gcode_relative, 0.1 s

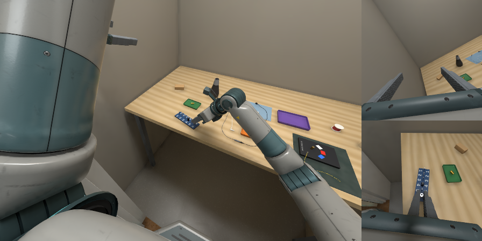R 616 179 848, 20 56 -80, 94 -34 0, 11. L 596 516 1216, 95 -7 -29, -17 -93 -34, 128. Camera 129 36 1339, 64 30 -70, 42 -91 0

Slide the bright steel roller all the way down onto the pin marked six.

T1 G91 G1 X-0.3 Y0.0 Z-2.7 A0.0 B0.0 C0.0 S0.0
